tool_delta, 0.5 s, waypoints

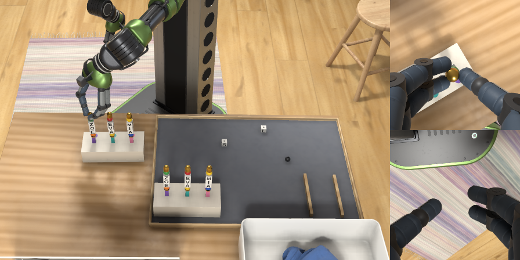R -288 1461 1844, -1 100 0, -62 0 -78, 27, tips 0 -23 145, 12 22 147, -12 22 147. L -268 1118 1109, -23 91 -35, -83 0 56, 7, tips 0 12 146, 12 -12 146, -12 -12 147. Base. Camera 2102, 2 73 68, 100 -2 0

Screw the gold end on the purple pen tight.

R500500500500500500499t500500500i500500500m500500500 L500500500500500500493t500484493i500511496m500514494 B500500500
